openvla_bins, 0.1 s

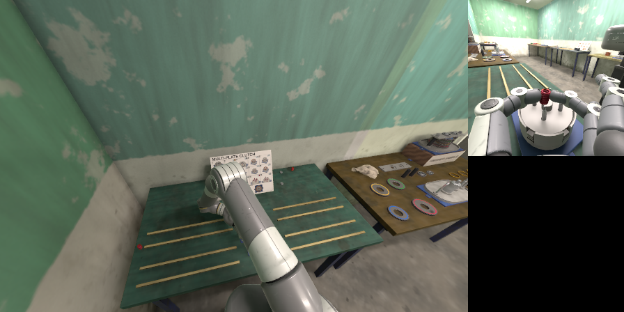R 113 327 787, 93 27 -24, -35 59 -73, 13, tips 0 -20 158, 30 100 173, 0 16 160, -30 102 173. Base. Camera 865, 0 -78 -63

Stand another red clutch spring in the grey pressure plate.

128 131 130 127 129 127 0 128 128 128 128 128 128 128 128 128 128 128 128 128 128 128
